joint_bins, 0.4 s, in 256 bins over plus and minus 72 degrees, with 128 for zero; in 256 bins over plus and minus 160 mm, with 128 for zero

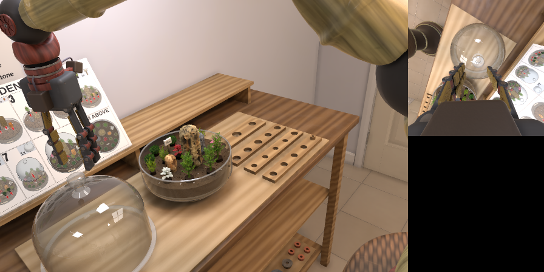R joints 0 27 16 63 0 74 -99, 728 5 278, -1 -1 -100, 99 16 -1, 58. Torso joints 247. Camera 223 422 644, 38 -77 -51, -92 -39 -9

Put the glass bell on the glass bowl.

126 128 128 128 128 127 130 113 128
